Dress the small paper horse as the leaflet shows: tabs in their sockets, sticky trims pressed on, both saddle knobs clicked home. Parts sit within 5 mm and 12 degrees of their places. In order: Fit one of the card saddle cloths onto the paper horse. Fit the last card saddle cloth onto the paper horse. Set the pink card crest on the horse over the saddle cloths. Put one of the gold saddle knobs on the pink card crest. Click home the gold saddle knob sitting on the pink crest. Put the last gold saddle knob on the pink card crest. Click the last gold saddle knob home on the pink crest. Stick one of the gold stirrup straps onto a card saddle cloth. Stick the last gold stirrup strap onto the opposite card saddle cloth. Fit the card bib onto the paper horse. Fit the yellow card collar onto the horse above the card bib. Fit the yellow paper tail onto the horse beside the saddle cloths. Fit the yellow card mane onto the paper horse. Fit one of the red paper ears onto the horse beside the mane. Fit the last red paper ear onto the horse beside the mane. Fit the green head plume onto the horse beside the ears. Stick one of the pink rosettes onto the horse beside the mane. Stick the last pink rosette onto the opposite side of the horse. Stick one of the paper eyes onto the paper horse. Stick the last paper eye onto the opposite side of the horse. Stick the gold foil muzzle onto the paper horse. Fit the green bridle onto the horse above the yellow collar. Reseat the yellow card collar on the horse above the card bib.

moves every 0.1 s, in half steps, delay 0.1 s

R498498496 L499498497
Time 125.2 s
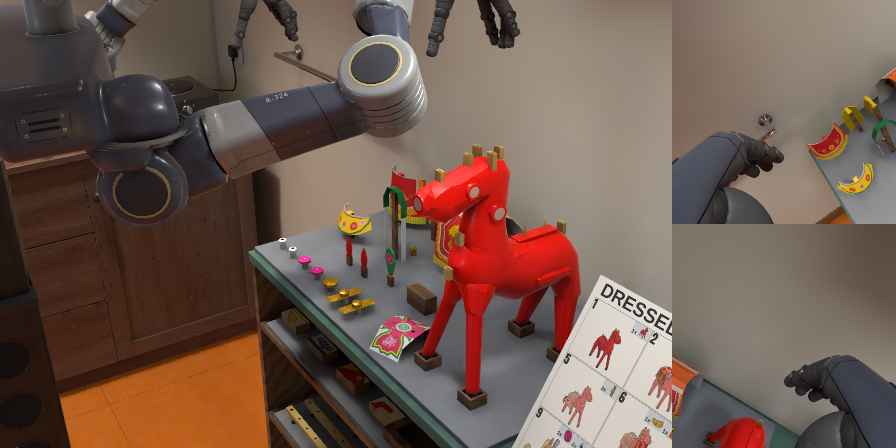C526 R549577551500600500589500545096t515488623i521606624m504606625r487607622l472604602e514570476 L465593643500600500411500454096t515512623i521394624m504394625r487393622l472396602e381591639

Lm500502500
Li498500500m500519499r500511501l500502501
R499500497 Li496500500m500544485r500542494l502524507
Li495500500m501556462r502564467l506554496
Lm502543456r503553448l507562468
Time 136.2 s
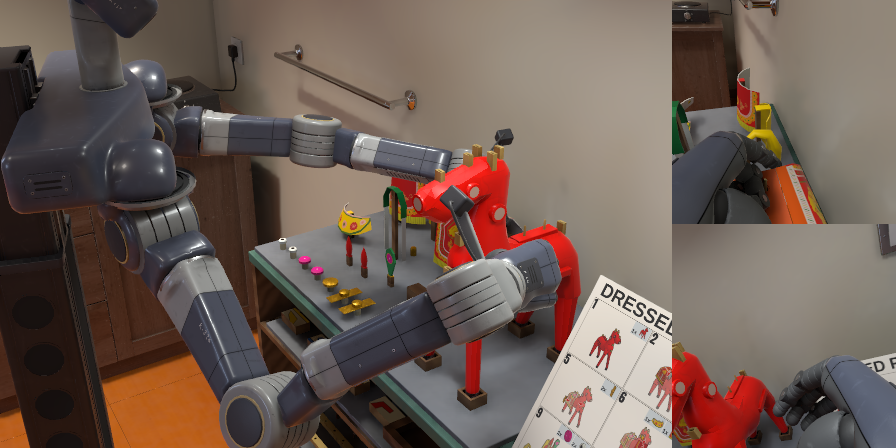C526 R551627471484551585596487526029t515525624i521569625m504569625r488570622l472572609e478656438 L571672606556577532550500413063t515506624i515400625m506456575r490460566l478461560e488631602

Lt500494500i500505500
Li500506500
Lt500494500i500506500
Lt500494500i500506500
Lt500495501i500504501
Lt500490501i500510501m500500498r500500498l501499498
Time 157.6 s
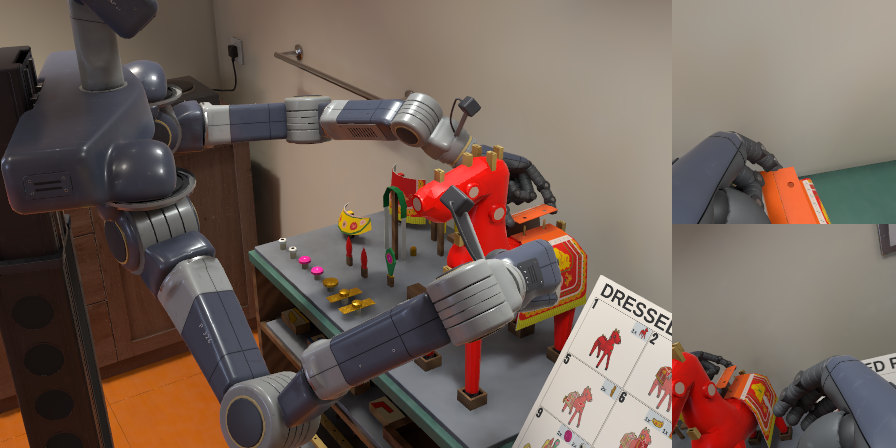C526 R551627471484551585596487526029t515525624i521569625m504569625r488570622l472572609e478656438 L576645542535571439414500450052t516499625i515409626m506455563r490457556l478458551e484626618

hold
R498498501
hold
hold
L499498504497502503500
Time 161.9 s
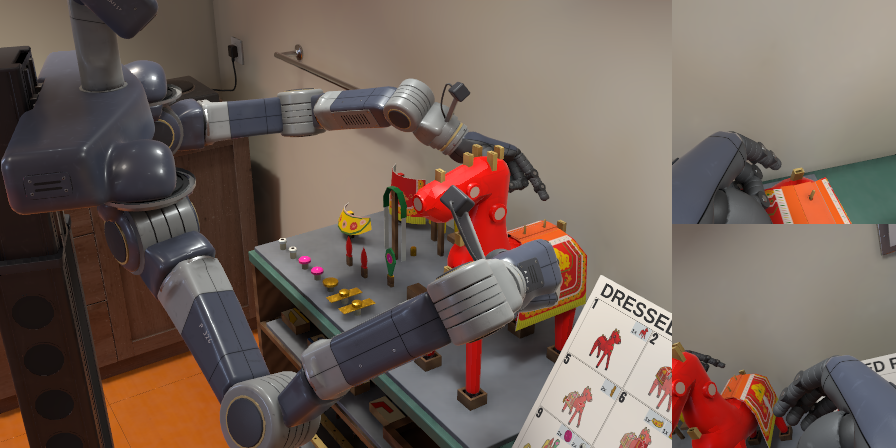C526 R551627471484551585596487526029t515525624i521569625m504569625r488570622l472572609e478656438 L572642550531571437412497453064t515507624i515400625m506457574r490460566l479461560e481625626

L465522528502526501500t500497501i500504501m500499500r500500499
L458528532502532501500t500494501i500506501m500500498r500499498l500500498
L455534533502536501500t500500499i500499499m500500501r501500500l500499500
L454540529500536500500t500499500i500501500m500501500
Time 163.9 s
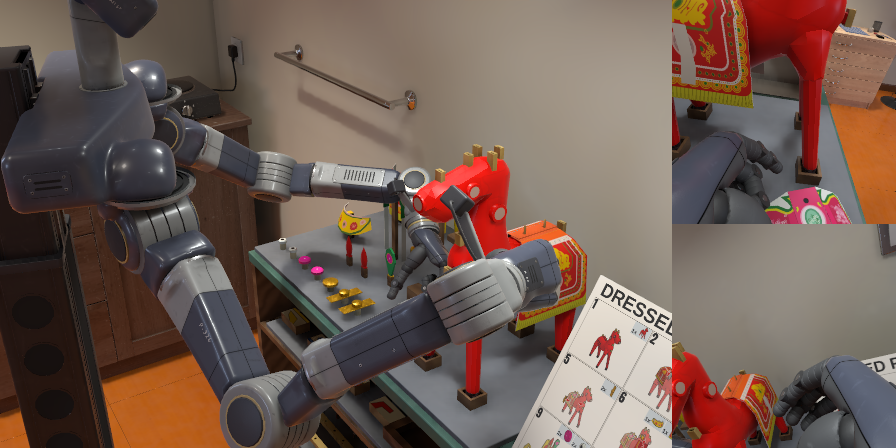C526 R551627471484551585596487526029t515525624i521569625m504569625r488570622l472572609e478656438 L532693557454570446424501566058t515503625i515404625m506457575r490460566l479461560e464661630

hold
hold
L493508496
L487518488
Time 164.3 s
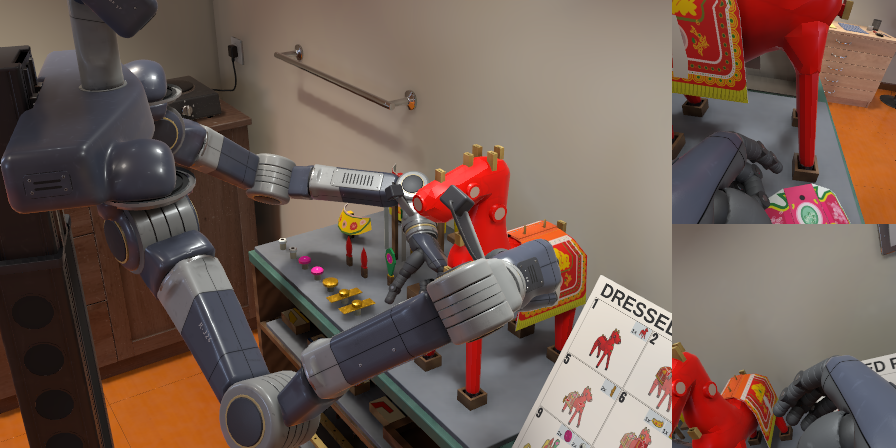C526 R551627471484551585596487526029t515525624i521569625m504569625r488570622l472572609e478656438 L531695556454571446424501565058t515503625i515404625m506457575r490460566l479461560e463662629

L486522484
L485522485502500501500e497506497
L487518488e498504499
L490512491e496504499
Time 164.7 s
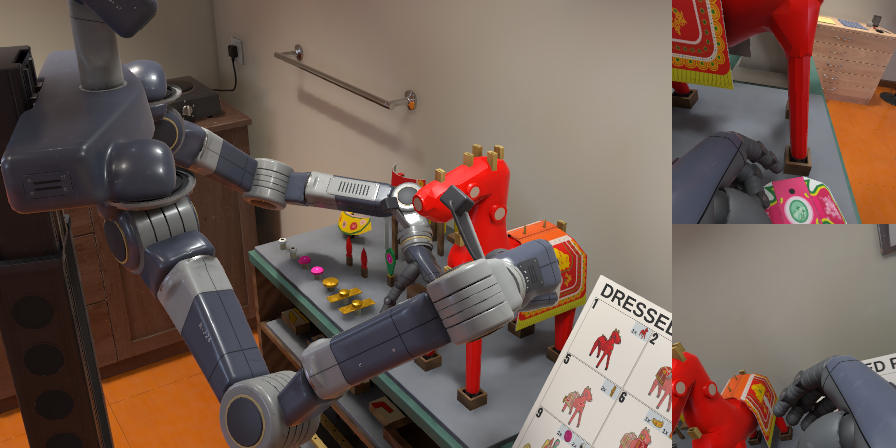C526 R551627471484551585596487526029t515525624i521569625m504569625r488570622l472572609e478656438 L528700553454571447424500566058t515503625i515404625m506457575r490460566l479461560e462664629

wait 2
L498500501
hold
Lt500497500i500505500
Lt500496500i500506500
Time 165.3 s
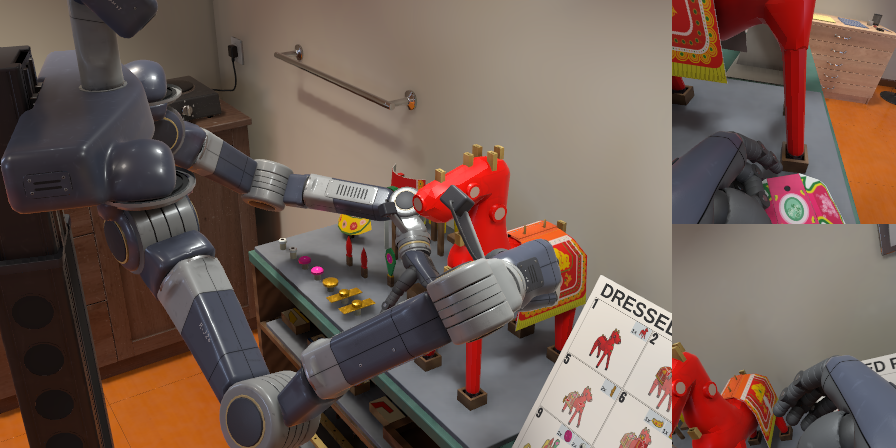C526 R551627471484551585596487526029t515525624i521569625m504569625r488570622l472572609e478656438 L527701552454571447424500565058t515503625i515404625m506457575r490460566l479461560e461665629

Li500506500
Lt500497500i500506500
Lt500497500i500506500
Lt500497500i500506500
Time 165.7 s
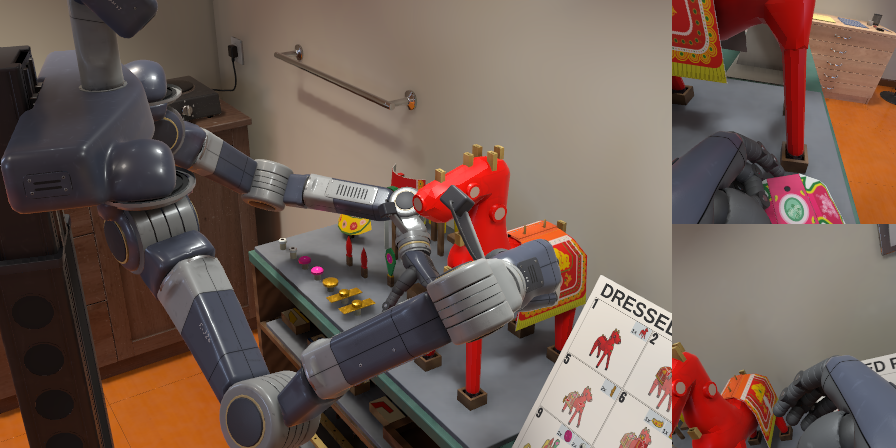C526 R551627471484551585596487526029t515525624i521569625m504569625r488570622l472572609e478656438 L527701552454571447424500565050t515499625i515411625m506457575r490460566l479461560e461665629

Lt500501500i500502500
Lt500497500i500504500m500500498r500500499l500500499
L498496501m500500497r500500497l500500498
L504486507t500495500m500500497l501500497
L510472517i500504500m500500497r500500497
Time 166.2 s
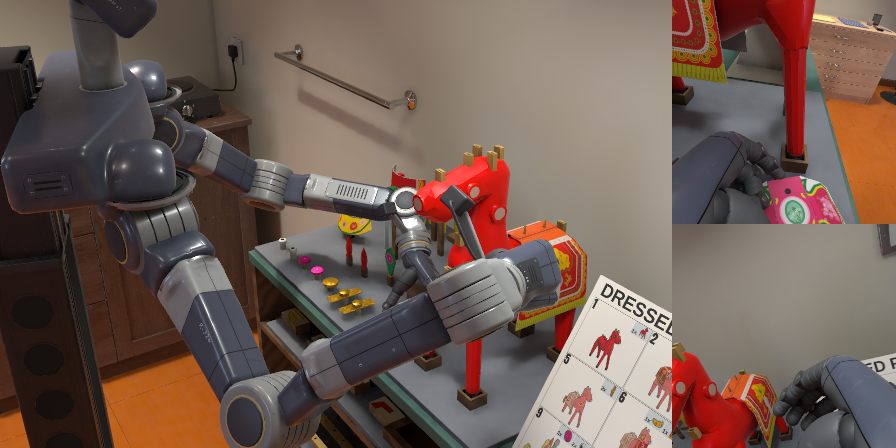C526 R551627471484551585596487526029t515525624i521569625m504569625r488570622l472572609e478656438 L527701552454571447424500566048t515498624i515414625m506457573r490460565l478461559e461665629

L518460526r500499498l500499498
L526448534498496499500m500500498
L526430532498486499500l500499499
L527414530500476500500e497470532
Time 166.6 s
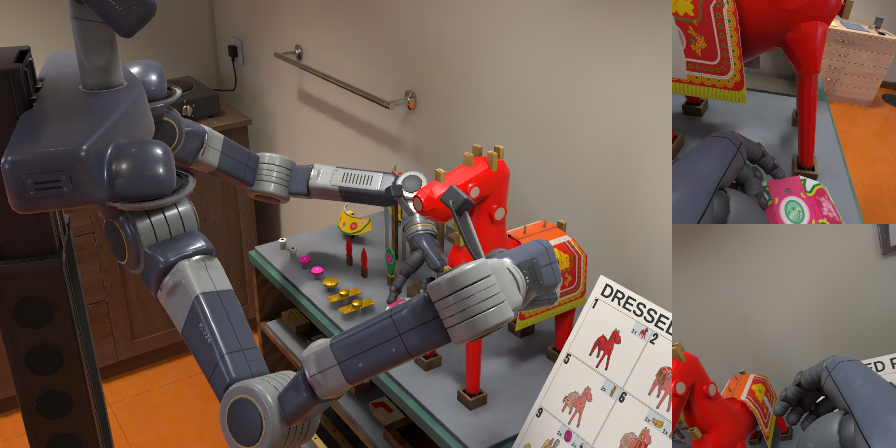C526 R551627471484551585596487526029t515525624i521569625m504569625r488570622l472572609e478656438 L532693557455571446424501565048t515498624i515414625m506457570r490459562l478460556e463661630

L525402528498468501500e493464540
L524398526498464501500
L526398524498464501500
L529400521498464501500
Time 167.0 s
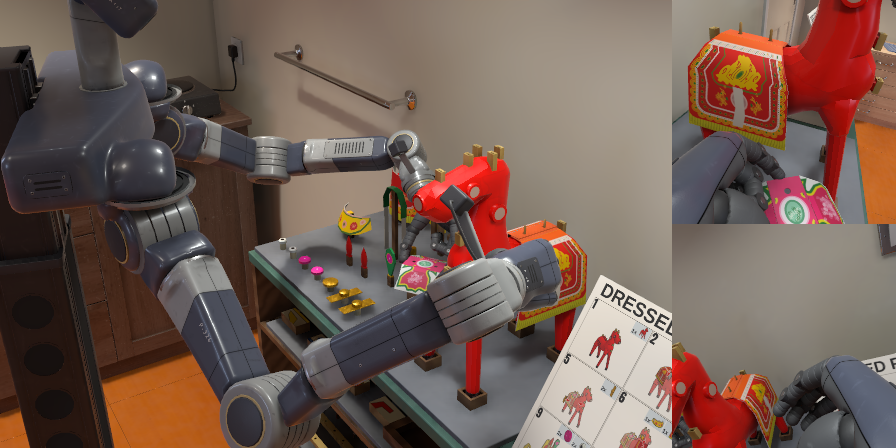C526 R551627471484551585596487526029t515525624i521569625m504569625r488570622l472572609e478656438 L538672562468570436411501546048t515498624i515414625m506457569r490459562l479460556e462654638

L533404516498462501500e506450524
L537410510498462499500e509446519
L541420501498462499500e516446509
L548428491498462499500e525440499
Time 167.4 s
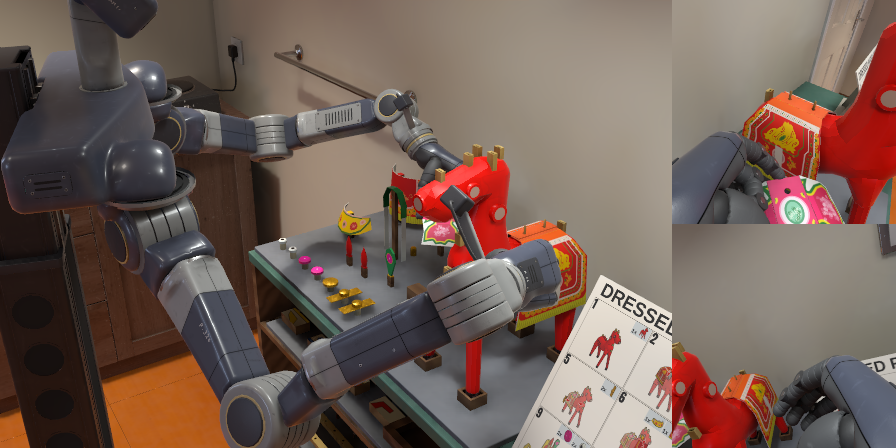C526 R551627471484551585596487526029t515525624i521569625m504569625r488570622l472572609e478656438 L547651566487569429402501519048t515498624i515414625m506457569r490459562l479460556e463643644

L553438482498462499500
L555448474498462499500
L556462464500460500500
L555474453500460500500
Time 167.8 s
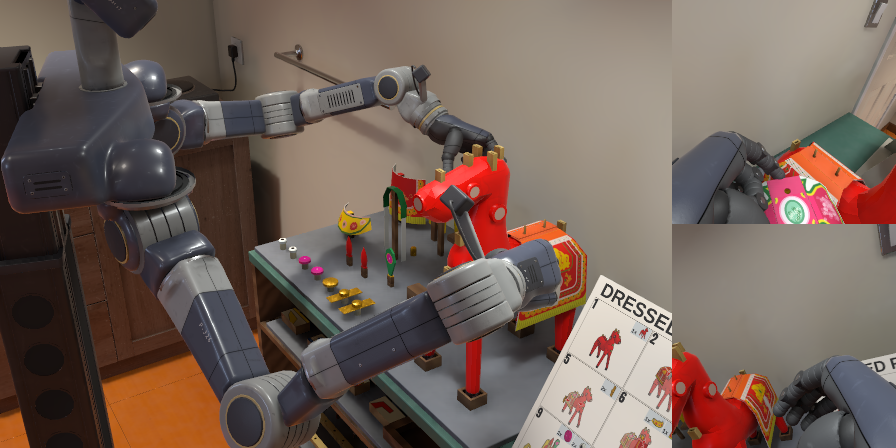C526 R551627471484551585596487526029t515525624i521569625m504569625r488570622l472572609e478656438 L560638562508568427400501490048t515498624i515414625m506457569r490459562l479460556e469630641

L551490444502462501500
L545508436504462501500
L536524438504464501500e544476425
L528534446502470501500
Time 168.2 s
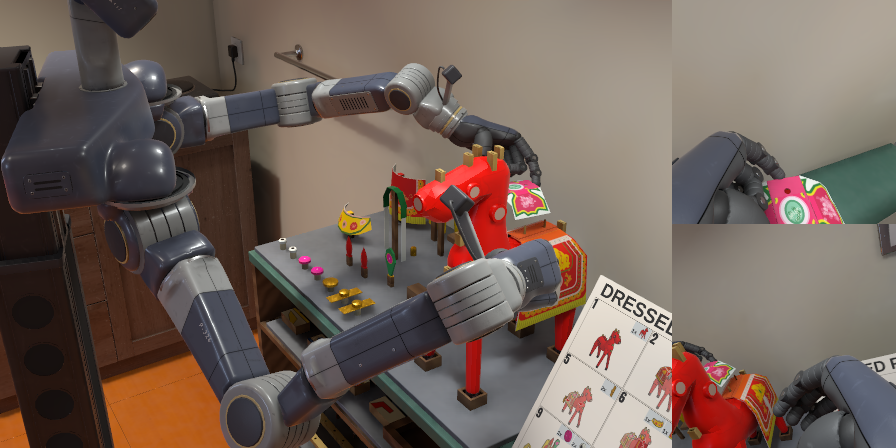C526 R551627471484551585596487526029t515525624i521569625m504569625r488570622l472572609e478656438 L572635550527570434407500462048t515498624i515414625m506457569r490459562l479460556e480621628

L514536466502482501500
L504532487502492501500
L498520499
hold
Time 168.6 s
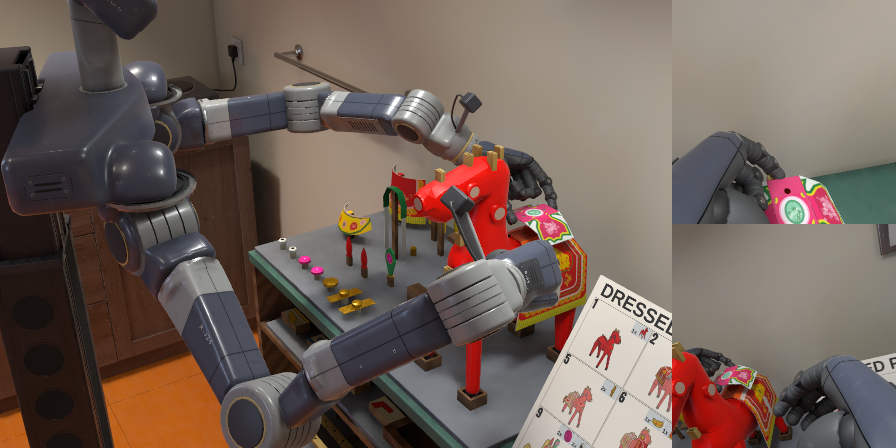C526 R551627471484551585596487526029t515525624i521569625m504569625r488570622l472572609e478656438 L577643542536571440414501449048t515498624i515414625m506457569r490459562l479460556e485621618

hold
Lt499496500
hold
L501500502
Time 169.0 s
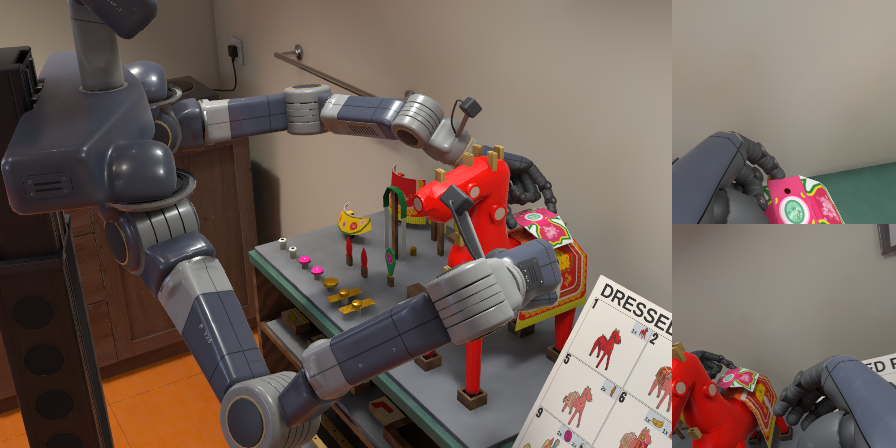C526 R551627471484551585596487526029t515525624i521569625m504569625r488570622l472572609e478656438 L577644542536571440414501449048t515498624i515414625m506457569r490459562l479460556e485621618

L503500503498500501500
hold
hold
L496504501
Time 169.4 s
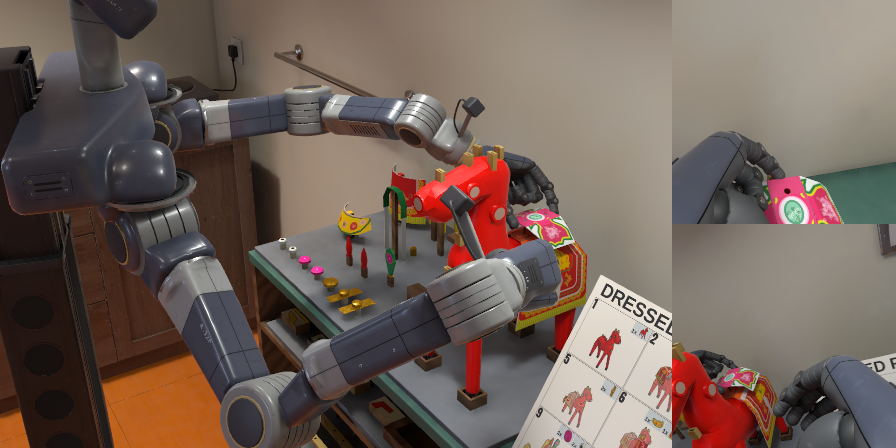C526 R551627471484551585596487526029t515525624i521569625m504569625r488570622l472572609e478656438 L578644542536571439414500449048t514498624i515414625m506457569r490459562l479460556e485622618

L497508503
L497512503
L498512501
L498510501
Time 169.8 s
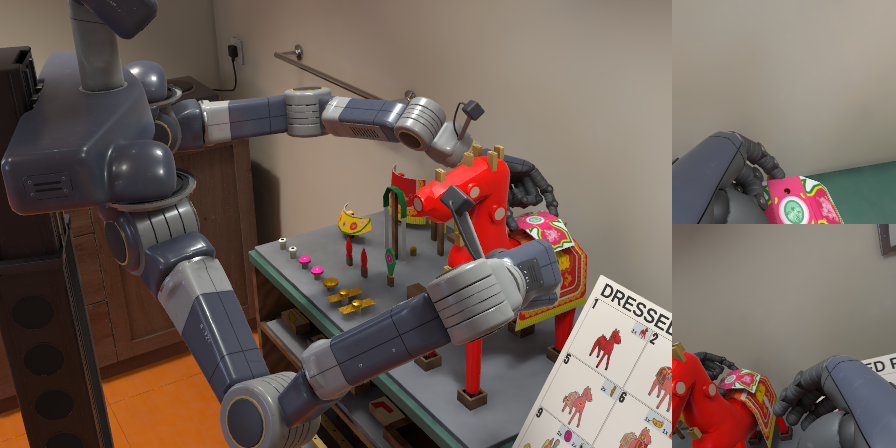C526 R551627471484551585596487526029t515525624i521569625m504569625r488570622l472572609e478656438 L578646542536571439414500449048t514498624i515414625m506457569r490459562l479460556e485623618

L498508501
hold
L498500501
hold
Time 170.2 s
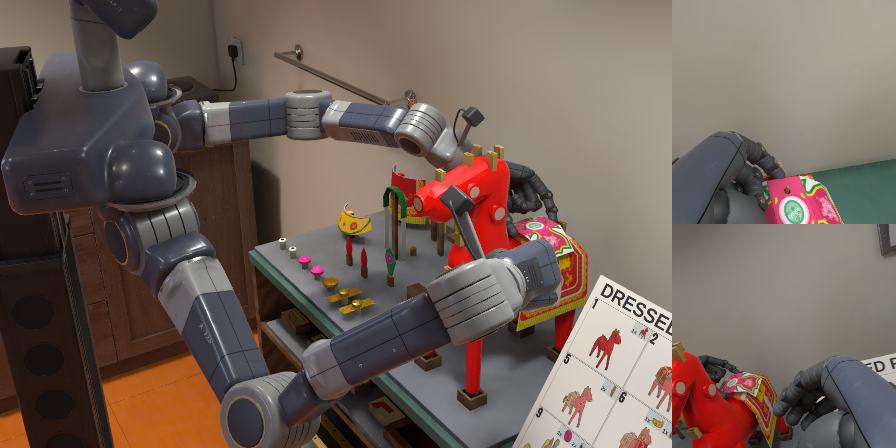C526 R551627471484551585596487526029t515525624i521569625m504569625r488570622l472572609e478656438 L578648542536571439414500449048t514498624i515414625m506457569r490459562l479460556e484624618

hold
Lt500498500i500502500
Lt500499500i500500501
Lt500502500i500498500
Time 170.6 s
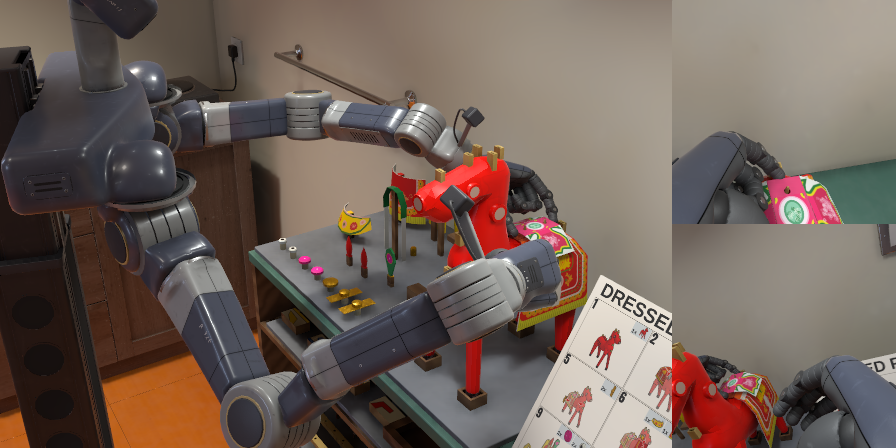C526 R551627471484551585596487526029t515525624i521569625m504569625r488570622l472572609e478656438 L578648542536571439414500449048t514498624i515414625m506457569r490459562l479460556e485624618

Lt500503500i500497500
Lt500504500i500496499
Lt500504500i500493500m500500501r500500501l500500501
Lt500501500m500500503r500500502l500500502
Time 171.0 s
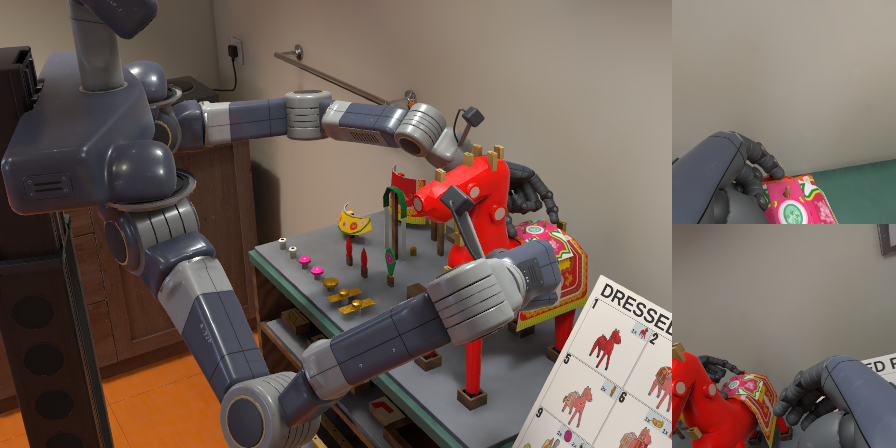C526 R551627471484551585596487526029t515525624i521569625m504569625r488570622l472572609e478656438 L578648542536571439414500449052t514501624i515411625m506457569r490459562l479460556e485624618

Lt500498500m500500504l500501503
Lr500500502
Lm500500502r500500502
L495494505
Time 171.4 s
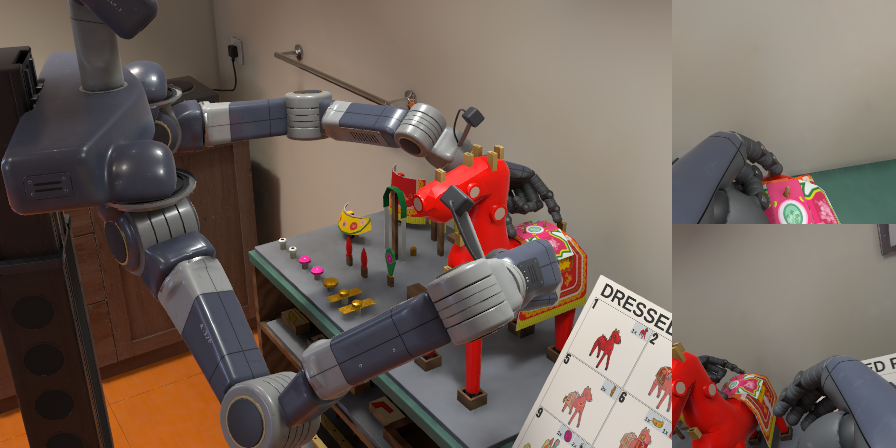C526 R551627471484551585596487526029t515525624i521569625m504569625r488570622l472572609e478656438 L578648542536571439414500449055t514501624i515406625m506457573r490459564l478461558e485624618

L490488512i500501500l501500501e497486510
L486480519e496484513
L483472524
L482470526
